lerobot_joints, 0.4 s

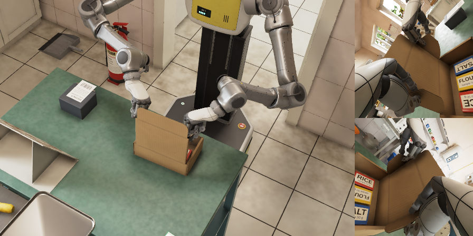R joints 62 48 -67 108 39 -42 21, 719 -54 1009, 42 3 -91, 46 85 25, 16, tips 14 21 134, 17 59 136, 7 47 80, -11 43 71. L joints 38 38 -26 110 50 -64 -16, 718 158 1010, 43 -4 -90, -46 85 -25, 0, tips 17 -41 131, 21 -54 131, 7 -47 70, -11 -45 62. Torso joints 749. Base. Camera 1736 526 2362, -61 -25 -75, -43 90 5
{"right_j1.pos": 62.5, "right_j2.pos": 48.2, "right_j3.pos": -67.1, "right_j4.pos": 107.7, "right_j5.pos": 39.3, "right_j6.pos": -42.3, "right_j7.pos": 20.9, "right_grip.pos": 15, "right_thumb_x.pos": 13.7, "right_thumb_y.pos": 20.6, "right_thumb_z.pos": 134.0, "right_index_x.pos": 17.4, "right_index_y.pos": 58.7, "right_index_z.pos": 136.3, "right_middle_x.pos": 6.8, "right_middle_y.pos": 46.6, "right_middle_z.pos": 80.4, "right_ring_x.pos": -10.7, "right_ring_y.pos": 43.2, "right_ring_z.pos": 70.8, "left_j1.pos": 38.4, "left_j2.pos": 37.8, "left_j3.pos": -25.9, "left_j4.pos": 109.6, "left_j5.pos": 49.6, "left_j6.pos": -63.8, "left_j7.pos": -15.9, "left_grip.pos": 0, "left_thumb_x.pos": 17.3, "left_thumb_y.pos": -41.1, "left_thumb_z.pos": 131.1, "left_index_x.pos": 21.4, "left_index_y.pos": -54.5, "left_index_z.pos": 131.3, "left_middle_x.pos": 6.9, "left_middle_y.pos": -47.0, "left_middle_z.pos": 70.5, "left_ring_x.pos": -11.0, "left_ring_y.pos": -44.9, "left_ring_z.pos": 62.3, "t1.pos": 749.5, "forward.pos": 0.0, "left.pos": 0.0, "turn_left.pos": 0.0}

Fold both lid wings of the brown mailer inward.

{"right_j1.pos": 60.6, "right_j2.pos": 41.7, "right_j3.pos": -64.8, "right_j4.pos": 107.3, "right_j5.pos": 27.2, "right_j6.pos": -55.4, "right_j7.pos": 33.6, "right_grip.pos": 0, "right_thumb_x.pos": 16.6, "right_thumb_y.pos": 50.4, "right_thumb_z.pos": 126.7, "right_index_x.pos": 22.4, "right_index_y.pos": 33.2, "right_index_z.pos": 123.6, "right_middle_x.pos": 6.8, "right_middle_y.pos": 46.6, "right_middle_z.pos": 76.9, "right_ring_x.pos": -10.6, "right_ring_y.pos": 43.5, "right_ring_z.pos": 68.1, "left_j1.pos": 38.6, "left_j2.pos": 32.1, "left_j3.pos": -28.5, "left_j4.pos": 110.5, "left_j5.pos": 32.5, "left_j6.pos": -69.2, "left_j7.pos": -1.9, "left_grip.pos": 0, "left_thumb_x.pos": 18.7, "left_thumb_y.pos": -62.4, "left_thumb_z.pos": 123.5, "left_index_x.pos": 21.6, "left_index_y.pos": -38.9, "left_index_z.pos": 124.7, "left_middle_x.pos": 6.9, "left_middle_y.pos": -47.4, "left_middle_z.pos": 68.4, "left_ring_x.pos": -11.0, "left_ring_y.pos": -45.8, "left_ring_z.pos": 60.2, "t1.pos": 749.5, "forward.pos": 0.0, "left.pos": 0.2, "turn_left.pos": 0.0}
